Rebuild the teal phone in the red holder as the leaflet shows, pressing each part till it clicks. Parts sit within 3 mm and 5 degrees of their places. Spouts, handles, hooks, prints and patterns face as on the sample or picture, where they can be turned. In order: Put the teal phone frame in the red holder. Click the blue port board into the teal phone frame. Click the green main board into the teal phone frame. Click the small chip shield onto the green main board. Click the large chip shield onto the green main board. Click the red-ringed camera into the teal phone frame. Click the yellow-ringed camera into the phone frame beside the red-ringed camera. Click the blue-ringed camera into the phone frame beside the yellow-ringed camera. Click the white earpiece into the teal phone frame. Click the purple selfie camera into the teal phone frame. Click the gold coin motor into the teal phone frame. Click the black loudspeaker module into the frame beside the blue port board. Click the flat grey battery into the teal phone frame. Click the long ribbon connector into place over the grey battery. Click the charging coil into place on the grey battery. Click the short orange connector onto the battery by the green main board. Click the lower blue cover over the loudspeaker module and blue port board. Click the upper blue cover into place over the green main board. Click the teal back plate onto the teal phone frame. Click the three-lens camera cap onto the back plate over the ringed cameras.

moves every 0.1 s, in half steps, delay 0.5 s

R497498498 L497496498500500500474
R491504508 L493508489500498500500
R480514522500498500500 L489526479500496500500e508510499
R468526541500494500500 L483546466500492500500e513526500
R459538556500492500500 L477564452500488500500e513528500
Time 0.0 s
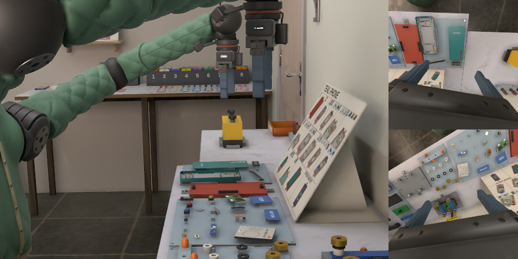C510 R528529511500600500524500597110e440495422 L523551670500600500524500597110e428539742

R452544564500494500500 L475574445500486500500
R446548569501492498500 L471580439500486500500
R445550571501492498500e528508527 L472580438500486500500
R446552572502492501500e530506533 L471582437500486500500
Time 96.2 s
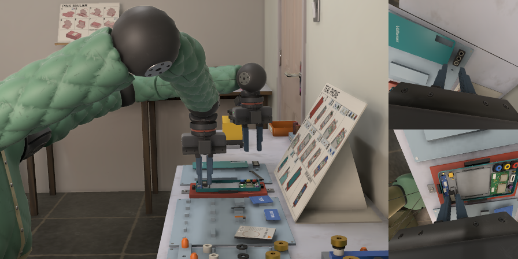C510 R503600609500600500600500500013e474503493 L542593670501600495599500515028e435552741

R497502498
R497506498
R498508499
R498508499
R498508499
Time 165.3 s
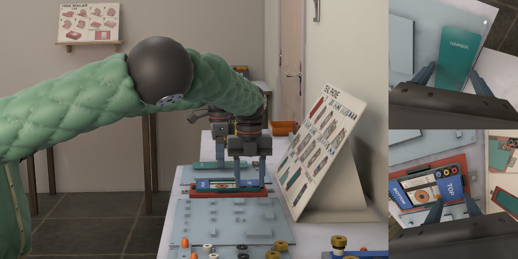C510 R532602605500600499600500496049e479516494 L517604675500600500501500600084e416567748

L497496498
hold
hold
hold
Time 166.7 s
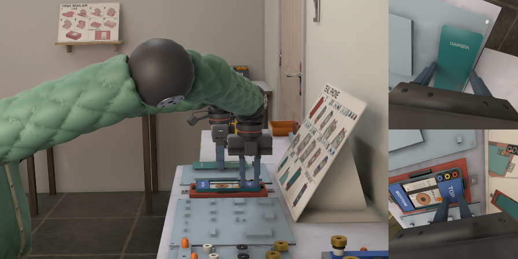C510 R532602608499600500600501496023e480517496 L517605674500600500501500600077e416567748

R497508500
R497514500
R497522500
R497522500500498500500
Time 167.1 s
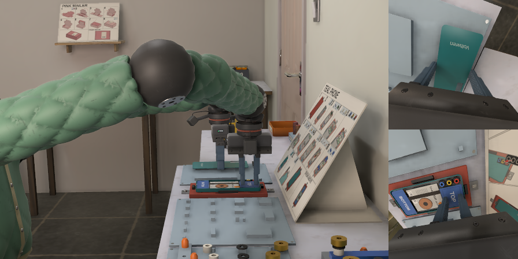C510 R532602611499600500600501496023e480517498 L517605674500600500501500600077e416567748

R497522500 L500498500
R497522500500500500500
hold
hold
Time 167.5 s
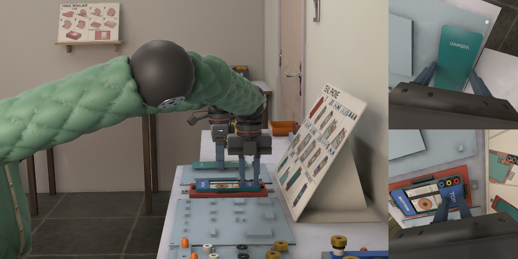C510 R532602611500600500600500495023e480517498 L517605674500600500501500600077e416567748

R497504500e502506514
R495484496500498500540 L498494499
R489462481500492500540 L498488499
R482442458501486498540 L496480492
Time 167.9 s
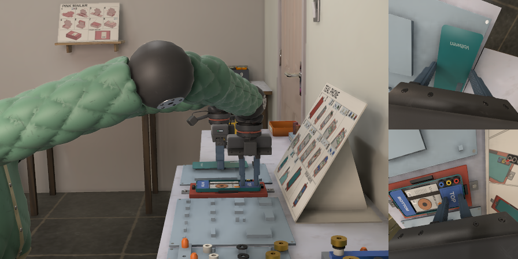C510 R532602610500600500600500495023e480518499 L517605674500600500501500600077e416567748

R473444433501478498540 L495470464
R466454417500472500540 L497468432
R464472409499468502540 L501476407500502500500
R466482407500468500540e487500419 L503484396500504500500
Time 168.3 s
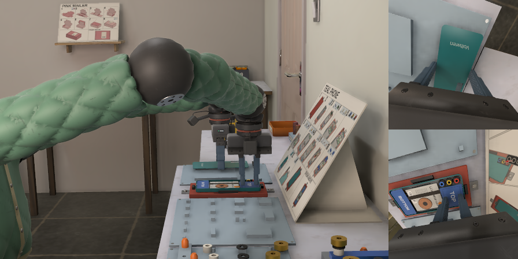C510 R532601610500600500600500497024e479516499 L517605675500600500501500600077e416567748

R464490406500468500523e484502414 L502490390e579440467
R461494406499466502500e482508415 L499494390e580438463
R463494405499466502500e481512414 L500496389498502499500e583438456
R464490403500468500500e476514413 L500498389
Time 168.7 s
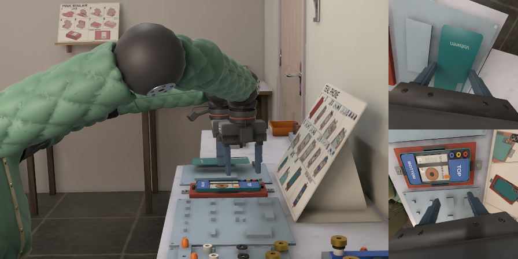C510 R526590595501600500599499515076e476510483 L517600665500600500501500600077e421563746

R466484413500470500500e475512422 L501500394500502500500
R469478425499474502500e475508435 L501502402500502500500
R478474447499482502500e482504458 L501502427
R486478469499488502500e490504477 L499504456
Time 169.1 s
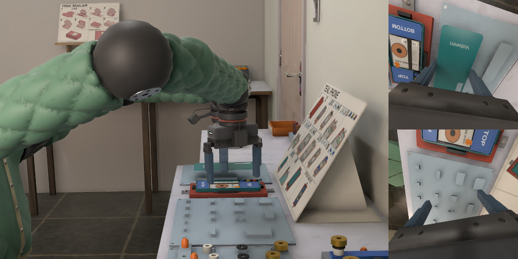C510 R518589575500600500592500540110e471509463 L518598641500600500502500600077e437551740

R491486488 L498502480
hold
L498496499
R498498496 L498496499500502500500
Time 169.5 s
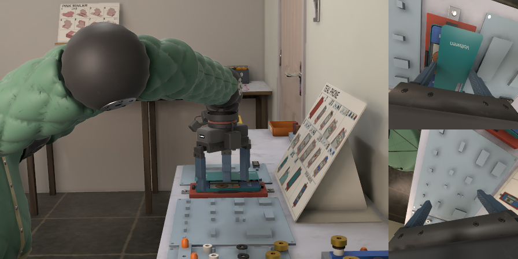C510 R512586557500600500581499558110e464509444 L518599618500600501504499600077e454538729

hold
hold
hold
hold
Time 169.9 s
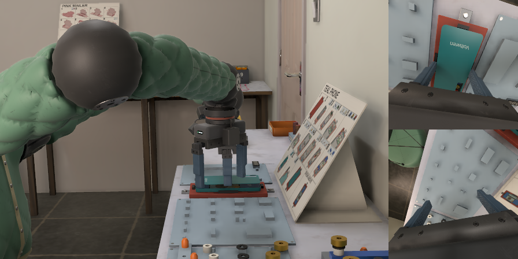C510 R511583555500600500579500561110e461508440 L518600615500600500504500600077e458536725

hold
R497498500 L497496500
hold
hold
hold
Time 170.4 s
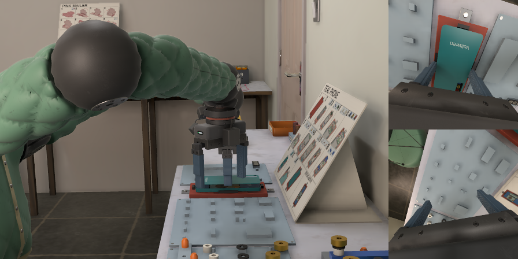C510 R511583554500600500579500561110e461508440 L518600615500600500505500600077e459536725

L498502499500498500500
L500506497
L498506499
L498504499
hold
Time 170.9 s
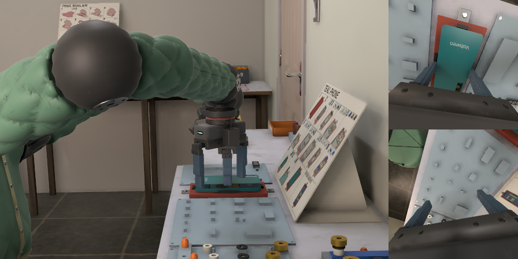C510 R511584555500600500579500561110e461508440 L518600615500600500505500600077e458536725

L498498499500500500504
hold
hold
hold
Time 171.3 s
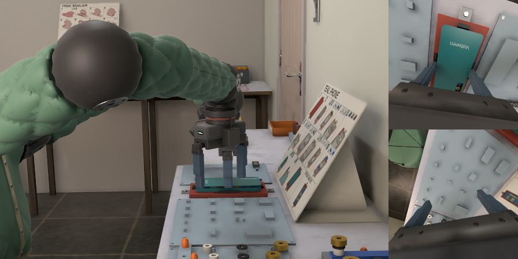C510 R511584555500600500579500561110e461508440 L519602615500600500504500600077e459537725

hold
hold
hold
hold
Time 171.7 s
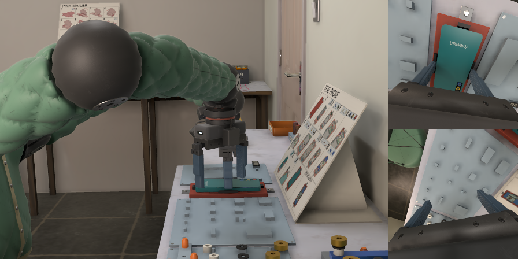C510 R511584555500600500579500561110e461508440 L519602615500600500504500600081e459537725

L497498498
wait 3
L498492499
L498488499500500500470
L497490498
L497494498
hold
L498496499
hold
hold
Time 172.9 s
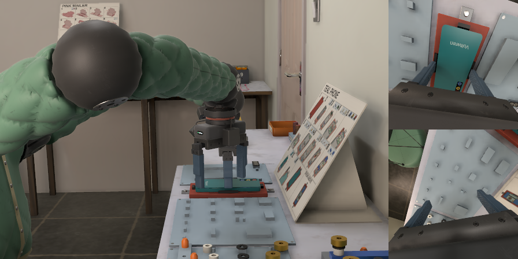C510 R511584555500600500579500561110e461508440 L519601615500600500504500600081e459537725

hold
L498502499
L498508499
L498514499
L498520499
L497522500
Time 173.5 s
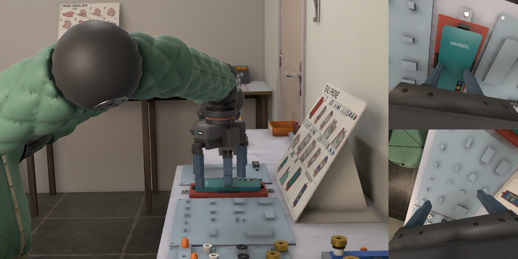C510 R511584555500600500579500561110e461508440 L519601615500600500504500600051e459537725

L498520499500500500500
hold
hold
L497502500
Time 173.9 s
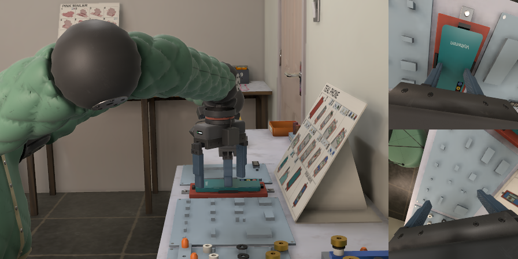C510 R511583555500600500579500561110e461508440 L519602614500600500504500600051e459537725

L499486504500500500506
L509476527e488502509
L519470553e475508519
L529476573e469518524
L536482587e463522527
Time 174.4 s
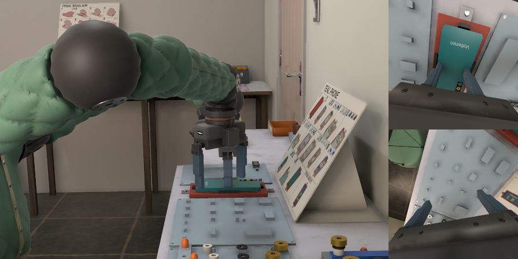C510 R511584555500600500579500561110e462509440 L519602615500600500504500600051e459537725

L541490590
L540494589
L540496589
L537496590
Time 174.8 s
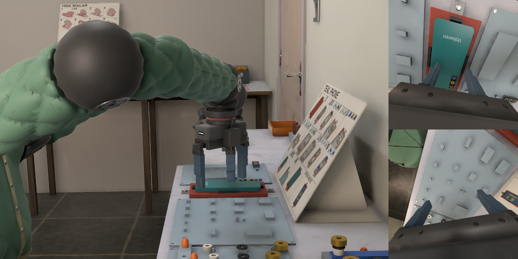C510 R511584555500600500579500561110e461508440 L522599621500600500504500600057e455538728

L538498588e481510511
L538498588
L537500582
L534504577
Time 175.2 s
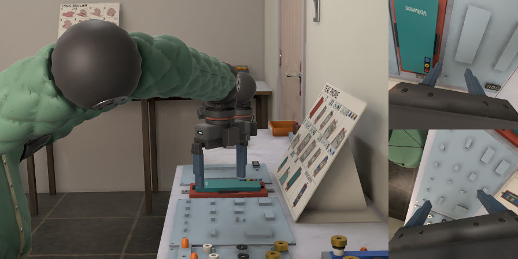C510 R511584555500600500579500561110e461508440 L531597640500600499504501600057e446544734

L523504556501498498500
L514504534
L505502514
hold
